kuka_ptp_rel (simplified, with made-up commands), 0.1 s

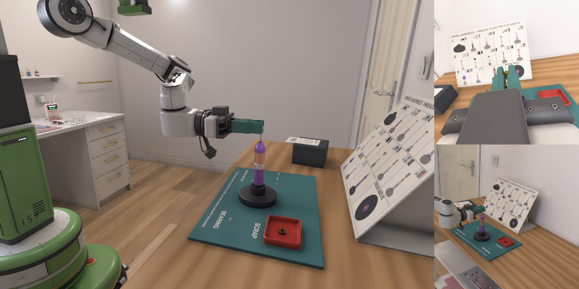R joints -65 68 118 127 37 -70 -97, 869 7 202, 100 0 1, 0 -100 0, 8. Torso joints 482. Base. Camera 965 -584 340, -31 90 -29, 95 32 0

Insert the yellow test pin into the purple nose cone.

PTP_REL {A1 -0.01, A2 -0.06, A3 0.06, A4 -0.13, A5 0.10, A6 0.08, A7 -0.08}
GRIP(0.0)
